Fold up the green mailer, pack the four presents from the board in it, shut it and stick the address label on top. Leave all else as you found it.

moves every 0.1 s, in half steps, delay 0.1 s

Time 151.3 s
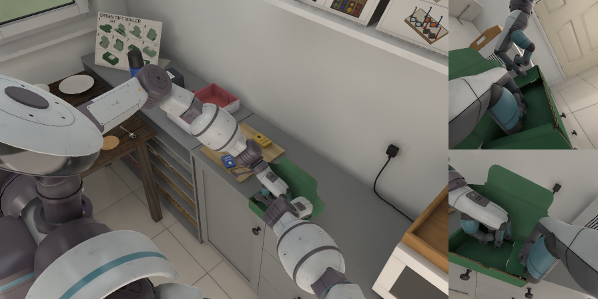C544 R557776443498598519581490558000t530555600i526558653m508555593e567696308 L550789462524595479429532562000t529446600i526439654m509445593e438671498

R502508504497500500500i500499500
R501518511485502496500i499503501 L497532497
R499528520472504492500 L497534497
R498536524465502489500i499504501
R499538523462500486500e494498594
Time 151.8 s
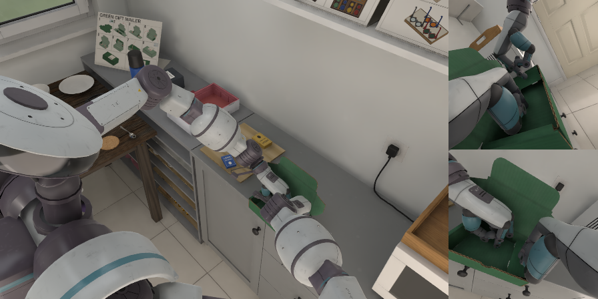C544 R557778444501600509581494558000t530554600i526559653m508555593e567696315 L550789462525595479429532562000t529446600i526441654m509445593e438672498

R504532514465498483500e493494583
R509524502469496481500e493492564
R513518490474494481500i499503501
R516514484479496485500
R520514480482498487500
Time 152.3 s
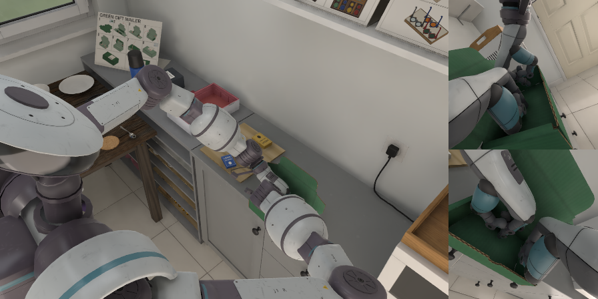C544 R558785444516597481579499561000t530554600i526559654m508555593e565695334 L550789462524594478429533562000t529446600i526440654m509445593e438672498

R526516475483500489500 L497534500
R525516477 Li501508497
Li501509497
Lt500501501i502510496
Li502511496
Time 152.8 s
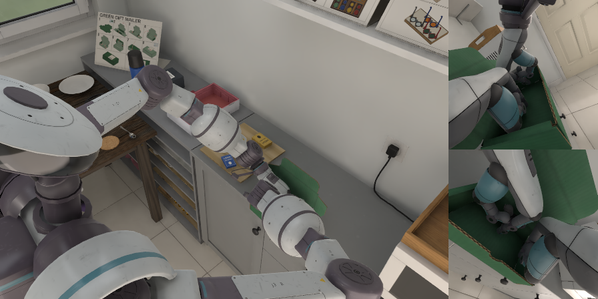C544 R560785441524593472578499563000t530554600i526558653m508555593e564694337 L551789461524595478429532562000t530444599i525437655m509445593e439672498

Lt500502501
R511514493i499505502 Li502511496
R502510501
R495510509i499506502
R494512513e496502517 Li502512496
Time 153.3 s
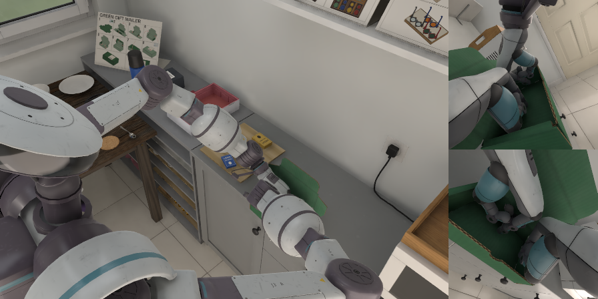C544 R560785441524593471578499562000t530554600i526559654m508555593e564694337 L551789461524595478429532562000t530445600i525437655m509445593e439672498

R497510513
R503506503i500498499 Li502513495
R509502492i501496499 Li502513495
R512500489 Li502514495
R512496492i500498499 L492534509
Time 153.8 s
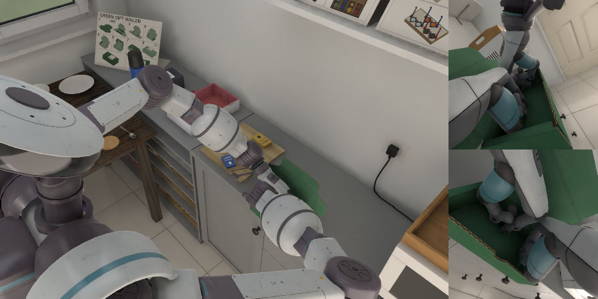C544 R560786441524593471578499562000t530555600i526561654m508555593e564694338 L551789461524595478429533562000t530445600i525438654m509445593e439672498

R513496490
R515496489498502499500 Li502514495
R514498486i500499500 Lt499501500
R513496488i500501501
R513498488i499500500
